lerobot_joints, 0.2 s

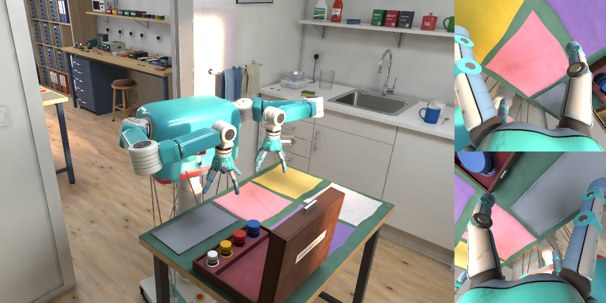R joints 91 38 -65 111 -82 96 79, 371 -66 175, -1 0 -100, -98 -22 1, 126, tips 0 -73 123, 95 0 110, 0 72 123, -97 0 108. L joints 85 64 -62 130 -77 93 97, 342 196 177, 0 0 -100, 98 22 0, 126, tips 0 73 123, 96 0 109, 0 -73 123, -96 0 109. Torso joints 387. Base. Camera 1352 -756 847, -74 53 -41, 58 82 2
{"right_j1.pos": 91.4, "right_j2.pos": 38.0, "right_j3.pos": -64.7, "right_j4.pos": 110.8, "right_j5.pos": -81.9, "right_j6.pos": 96.4, "right_j7.pos": 79.4, "right_grip.pos": 100, "right_thumb_x.pos": 0.0, "right_thumb_y.pos": -72.6, "right_thumb_z.pos": 122.9, "right_index_x.pos": 94.9, "right_index_y.pos": 0.0, "right_index_z.pos": 109.7, "right_middle_x.pos": 0.0, "right_middle_y.pos": 72.2, "right_middle_z.pos": 123.2, "right_ring_x.pos": -96.7, "right_ring_y.pos": 0.0, "right_ring_z.pos": 108.1, "left_j1.pos": 85.5, "left_j2.pos": 64.2, "left_j3.pos": -62.1, "left_j4.pos": 129.7, "left_j5.pos": -77.3, "left_j6.pos": 93.1, "left_j7.pos": 97.0, "left_grip.pos": 100, "left_thumb_x.pos": 0.0, "left_thumb_y.pos": 72.8, "left_thumb_z.pos": 123.1, "left_index_x.pos": 95.9, "left_index_y.pos": 0.0, "left_index_z.pos": 108.5, "left_middle_x.pos": 0.0, "left_middle_y.pos": -72.8, "left_middle_z.pos": 123.1, "left_ring_x.pos": -95.9, "left_ring_y.pos": 0.0, "left_ring_z.pos": 108.5, "t1.pos": 386.8, "forward.pos": 0.0, "left.pos": 0.0, "turn_left.pos": 0.0}

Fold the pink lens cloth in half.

{"right_j1.pos": 93.2, "right_j2.pos": 38.4, "right_j3.pos": -63.8, "right_j4.pos": 111.0, "right_j5.pos": -80.6, "right_j6.pos": 97.2, "right_j7.pos": 79.9, "right_grip.pos": 100, "right_thumb_x.pos": 0.0, "right_thumb_y.pos": -72.4, "right_thumb_z.pos": 123.0, "right_index_x.pos": 96.3, "right_index_y.pos": 0.0, "right_index_z.pos": 108.5, "right_middle_x.pos": 0.0, "right_middle_y.pos": 72.0, "right_middle_z.pos": 123.2, "right_ring_x.pos": -96.6, "right_ring_y.pos": 0.0, "right_ring_z.pos": 108.2, "left_j1.pos": 84.9, "left_j2.pos": 63.7, "left_j3.pos": -58.0, "left_j4.pos": 129.7, "left_j5.pos": -76.1, "left_j6.pos": 96.1, "left_j7.pos": 98.0, "left_grip.pos": 100, "left_thumb_x.pos": 0.0, "left_thumb_y.pos": 72.7, "left_thumb_z.pos": 123.1, "left_index_x.pos": 96.0, "left_index_y.pos": 0.0, "left_index_z.pos": 108.5, "left_middle_x.pos": 0.0, "left_middle_y.pos": -72.8, "left_middle_z.pos": 123.1, "left_ring_x.pos": -96.0, "left_ring_y.pos": 0.0, "left_ring_z.pos": 108.5, "t1.pos": 359.8, "forward.pos": 0.0, "left.pos": 0.0, "turn_left.pos": 0.0}
